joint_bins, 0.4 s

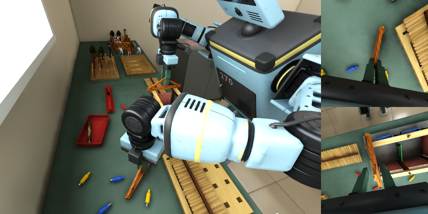R joints 141 31 -94 115 108 -89 83, 424 -94 960, 0 -1 -100, -1 100 -1, 30. L joints 128 34 -103 79 -83 82 -91, 607 225 847, 0 0 -100, -71 70 0, 5. Torso joints 338. Base. Camera 664 473 1281, -29 -73 -62, -94 32 7

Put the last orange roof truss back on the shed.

133 148 141 134 137 112 61 70 149 126 138 138 140 152 127 1 128 128 128 128
